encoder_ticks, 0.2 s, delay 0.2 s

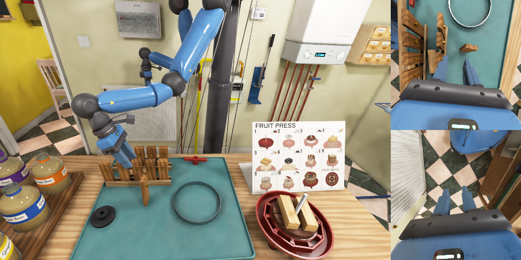R joints 14 -22 133 0 -111 -14, 285 -267 183, 0 0 -100, 0 100 0, 30. L joints 20 31 65 -19 -113 -50, 500 439 180, -39 19 -90, 42 91 1, 37. Torso joints 813. Base. Camera 507 968 617, -37 -76 -53, -91 41 5
2209,1803,3559,2047,781,1888,30,2273,2400,2789,1826,760,1483,37,813,0,0,2048

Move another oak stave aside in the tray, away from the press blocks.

2209,1803,3560,2048,782,1887,30,2211,2253,3046,2001,788,1629,24,813,0,0,2048
